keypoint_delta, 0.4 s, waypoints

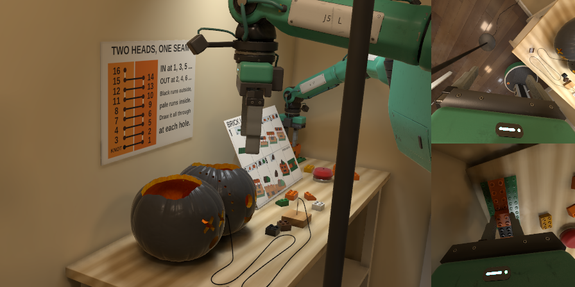R 342 503 2137, 0 100 0, 82 0 -57, 30. L 63 181 802, 0 100 0, -1 0 100, 110. Base. Camera 1345, 1 24 97, 100 -5 0

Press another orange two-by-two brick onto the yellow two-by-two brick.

R500500500484501511515501489 L500500500500500500500500500 B500500500
